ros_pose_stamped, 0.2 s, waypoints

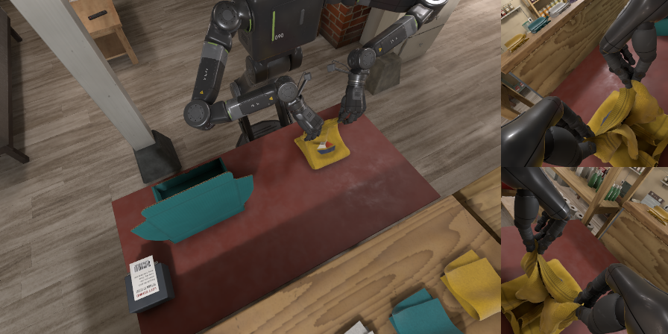R 388 -63 138, -4 12 -99, 91 42 2, 0, tips 14 41 123, 23 52 126, 6 46 124, -12 47 121, -28 49 110. L 389 73 137, -3 -12 -99, -91 42 -2, 1, tips 16 -36 125, 22 -51 126, 2 -51 125, -12 -47 122, -28 -48 110. Base. Camera 826 -492 932, -45 17 -88, 44 90 -5
right_pose: {position: {x: 0.3884, y: -0.0634, z: 0.1375}, orientation: {x: -0.535, y: -0.842, z: -0.039, w: 0.046}}
right_gripper: {position: 0.0000}
right_thumb: {thumb_x: 0.0144, thumb_y: 0.0414, thumb_z: 0.1233}
right_index: {index_x: 0.0232, index_y: 0.0524, index_z: 0.1263}
right_middle: {middle_x: 0.0062, middle_y: 0.0458, middle_z: 0.1235}
right_ring: {ring_x: -0.0122, ring_y: 0.0471, ring_z: 0.1215}
right_little: {little_x: -0.0279, little_y: 0.0491, little_z: 0.1097}
left_pose: {position: {x: 0.3891, y: 0.0733, z: 0.1374}, orientation: {x: 0.539, y: -0.840, z: 0.042, w: 0.047}}
left_gripper: {position: 0.0005}
left_thumb: {thumb_x: 0.0163, thumb_y: -0.0357, thumb_z: 0.1254}
left_index: {index_x: 0.0223, index_y: -0.0511, index_z: 0.1259}
left_middle: {middle_x: 0.0024, middle_y: -0.0514, middle_z: 0.1254}
left_ring: {ring_x: -0.0124, ring_y: -0.0468, ring_z: 0.1216}
left_little: {little_x: -0.0278, little_y: -0.0485, little_z: 0.1095}
base: {forward: 0.0000, left: 0.0000, turn_left: 0.000}

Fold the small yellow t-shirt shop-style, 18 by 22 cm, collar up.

right_pose: {position: {x: 0.3678, y: -0.0635, z: 0.1206}, orientation: {x: -0.536, y: -0.842, z: -0.033, w: 0.049}}
right_thumb: {thumb_x: 0.0192, thumb_y: 0.0727, thumb_z: 0.1065}
right_index: {index_x: 0.0180, index_y: 0.0286, index_z: 0.1150}
right_middle: {middle_x: 0.0053, middle_y: 0.0402, middle_z: 0.1206}
right_little: {little_x: -0.0278, little_y: 0.0500, little_z: 0.1096}
left_pose: {position: {x: 0.3694, y: 0.0733, z: 0.1205}, orientation: {x: 0.539, y: -0.840, z: 0.033, w: 0.051}}
left_gripper: {position: 0.0000}
left_thumb: {thumb_x: 0.0197, thumb_y: -0.0746, thumb_z: 0.1056}
left_index: {index_x: 0.0184, index_y: -0.0302, index_z: 0.1163}
left_middle: {middle_x: 0.0045, middle_y: -0.0414, middle_z: 0.1200}
left_ring: {ring_x: -0.0124, ring_y: -0.0470, ring_z: 0.1216}
left_little: {little_x: -0.0278, little_y: -0.0493, little_z: 0.1095}
